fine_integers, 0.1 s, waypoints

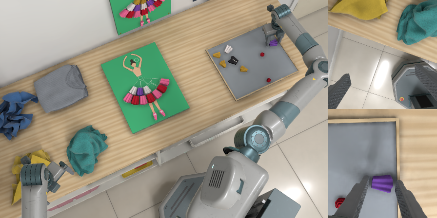R 250 -873 826, -9 -10 -99, -63 -77 14, 52. L 560 322 1104, 0 0 -100, 0 -100 0, 128. Base. Camera 118 228 2479, 21 -27 -94, -81 -59 -1
24997,-87314,82589,28368,-10124,-784,5247,56047,32227,110417,-31408,-15,33,12800,0,0,0

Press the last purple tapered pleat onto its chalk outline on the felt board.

24982,-87324,82570,28371,-10134,-779,3347,56035,32256,110418,-31418,-17,18,12800,3,4,-2
